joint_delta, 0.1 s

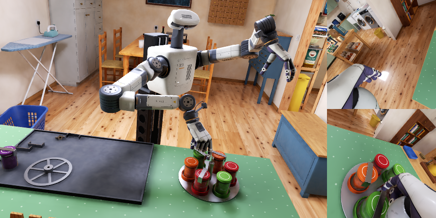R joints 47 75 -53 124 48 -71 59, 498 -337 89, 0 0 -100, 99 -16 0, 52, tips 14 1 125, 15 93 126, 6 44 66, -10 42 58, -21 41 53. L joints 110 6 -71 65 68 -98 55, 629 -19 415, 0 0 -100, -100 0 0, 96, tips 15 12 123, 21 -106 124, 4 -106 125, -13 -107 122, -28 -104 102. Torso joints 617. Base. Camera 920 -1146 684, -57 71 -42, 75 65 9

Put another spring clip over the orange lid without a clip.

R504500502501505496498499t501500500i500500500m500500506r500499506l500499504 B500500500
